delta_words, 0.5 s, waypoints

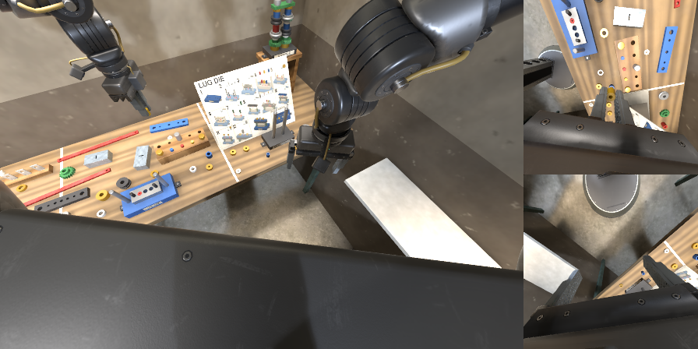R 133 401 247, 0 100 0, -99 0 12, 110. L -364 391 446, 0 100 0, -4 0 100, 15. Base. Camera 700, 0 88 48, 100 0 0

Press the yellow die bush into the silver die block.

R down 1 away 2 tipaway 0 L left 64 down 147 near 112 ccw 17 close 15 B500500500
